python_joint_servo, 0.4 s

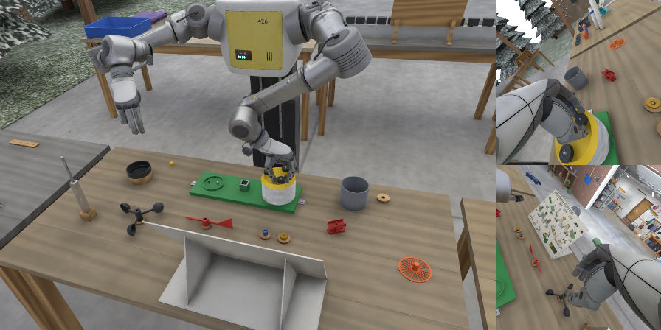R joints 51 62 -38 123 65 -76 35, 626 -217 321, -1 0 -100, 86 50 0, 33, tips 15 26 134, 25 75 135, 7 75 135, -11 44 71. L joints 88 42 -106 113 94 -93 -161, 526 203 120, 0 0 -100, 37 -93 0, 23, tips 15 -30 134, 26 -68 135, 7 -70 135, -11 -47 60. Torso joints 793. Base. Camera 1404 446 847, -75 -30 -59, -33 94 -7
right.servo_j([0.895, 1.089, -0.659, 2.152, 1.135, -1.327, 0.612])
right.gripper.move(0.033)
right.move_thumb(0.015, 0.026, 0.134)
right.move_index(0.025, 0.075, 0.135)
right.move_middle(0.007, 0.075, 0.135)
right.move_ring(-0.011, 0.044, 0.071)
left.servo_j([1.528, 0.734, -1.848, 1.978, 1.636, -1.622, -2.815])
left.gripper.move(0.023)
left.move_thumb(0.015, -0.030, 0.134)
left.move_index(0.026, -0.068, 0.135)
left.move_middle(0.007, -0.070, 0.135)
left.move_ring(-0.011, -0.047, 0.060)
torso.move(0.793)
base.move(0.000, 0.000, 0.000)

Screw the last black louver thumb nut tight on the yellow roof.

right.servo_j([0.896, 1.088, -0.659, 2.151, 1.135, -1.327, 0.612])
left.servo_j([1.502, 0.741, -1.788, 1.873, 1.804, -1.617, -2.645])
left.gripper.move(0.028)
left.move_thumb(0.015, -0.027, 0.134)
left.move_index(0.026, -0.071, 0.135)
left.move_middle(0.007, -0.072, 0.135)
left.move_ring(-0.011, -0.044, 0.067)
